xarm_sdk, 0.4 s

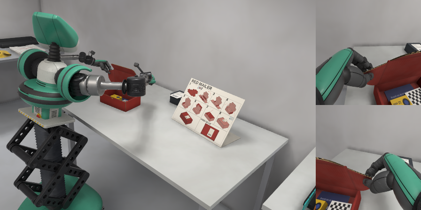R 616 -163 189, 18 64 -75, 98 -3 21, 0, tips 15 39 124, 19 51 124, 6 51 125, -10 42 57, -22 42 51. L 594 158 189, 23 -64 -74, -97 -12 -20, 0, tips 15 -41 123, 23 -53 126, 3 -53 124, -10 -41 57, -21 -40 52. Base. Camera -748 -1347 858, 72 55 -42, 63 -77 6
right.set_servo_cartesian([616.5, -162.7, 188.5, 164.5, -39.3, 98.0])
right.set_gripper_position(0)
right.move_thumb(14.7, 39.0, 123.5)
right.move_index(18.9, 50.9, 123.9)
right.move_middle(6.5, 50.7, 125.2)
right.move_ring(-10.3, 41.5, 56.6)
right.move_little(-21.8, 42.0, 51.3)
left.set_servo_cartesian([593.7, 157.8, 188.6, -164.8, -40.2, -92.8])
left.set_gripper_position(0)
left.move_thumb(15.0, -41.3, 123.3)
left.move_index(23.2, -53.1, 125.5)
left.move_middle(3.1, -52.8, 124.0)
left.move_ring(-9.8, -41.1, 57.2)
left.move_little(-21.5, -40.4, 52.2)
base.move(0.0, 0.0, 0.0)

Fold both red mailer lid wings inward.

right.set_servo_cartesian([612.4, -161.8, 185.4, 166.3, -42.4, 81.5])
right.move_thumb(20.2, 71.8, 106.0)
right.move_index(20.3, 38.4, 117.9)
right.move_middle(3.7, 32.0, 113.2)
right.move_ring(-10.2, 43.5, 55.7)
right.move_little(-21.1, 41.1, 51.9)
left.set_servo_cartesian([590.1, 156.9, 185.5, -166.9, -43.0, -75.9])
left.move_thumb(19.5, -74.7, 104.5)
left.move_index(19.0, -33.6, 115.7)
left.move_middle(5.2, -39.1, 115.9)
left.move_ring(-10.6, -41.7, 56.7)
left.move_little(-21.7, -41.9, 50.9)
